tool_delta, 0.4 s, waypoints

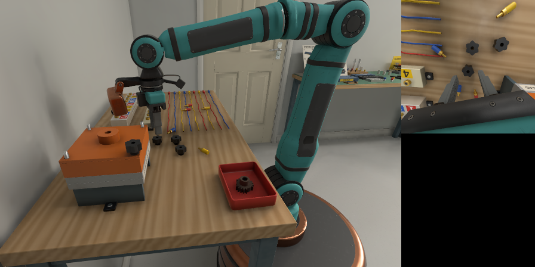R -142 286 619, 0 100 0, 41 0 -91, 46. Camera 349, 0 45 89, 100 1 0

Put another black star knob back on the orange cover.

R500500539500500499500
